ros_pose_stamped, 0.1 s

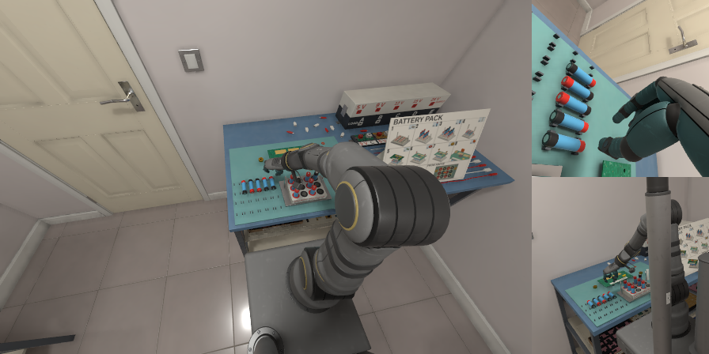R 433 43 114, 31 -7 -95, 46 88 9, 13, tips 13 21 105, 13 57 106, 5 36 62. Base. Camera 12 145 652, 60 -11 -79, -18 -98 0
pose: {position: {x: 0.4327, y: 0.0428, z: 0.1144}, orientation: {x: 0.242, y: 0.957, z: 0.004, w: 0.163}}
gripper: {position: 0.0128}
thumb: {thumb_x: 0.0125, thumb_y: 0.0214, thumb_z: 0.1047}
index: {index_x: 0.0128, index_y: 0.0572, index_z: 0.1060}
middle: {middle_x: 0.0054, middle_y: 0.0365, middle_z: 0.0624}
base: {forward: 0.0000, left: 0.0000, turn_left: 0.000}

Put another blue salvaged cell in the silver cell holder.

pose: {position: {x: 0.4345, y: 0.0944, z: 0.0982}, orientation: {x: 0.132, y: 0.960, z: -0.030, w: 0.247}}
gripper: {position: 0.0129}
thumb: {thumb_x: 0.0124, thumb_y: 0.0211, thumb_z: 0.1047}
index: {index_x: 0.0127, index_y: 0.0571, index_z: 0.1060}
middle: {middle_x: 0.0054, middle_y: 0.0366, middle_z: 0.0626}
base: {forward: -0.0001, left: 0.0001, turn_left: 0.000}
